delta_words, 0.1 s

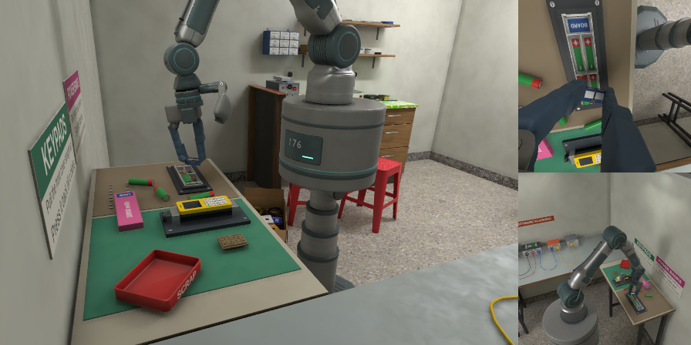R -151 276 871, 15 99 0, 99 -15 1, 31. Base. Camera 351, 1 34 94, 100 -3 0

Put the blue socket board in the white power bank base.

R left 28 away 52 ccw 10 tipleft 1 close 6 B500500500
